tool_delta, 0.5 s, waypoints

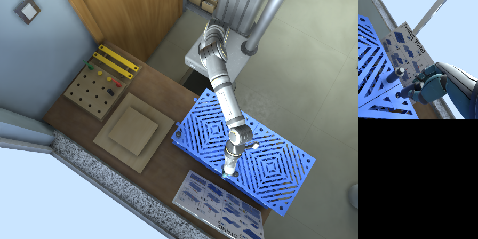R 192 968 17, 0 100 0, -25 0 -97, 17, tips 13 24 104, 18 53 105, 3 55 105. Base. Camera 1264, 0 98 22, 100 1 0

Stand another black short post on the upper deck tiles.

R502500523500500501485t502518494i499488496m500493498 B500500500
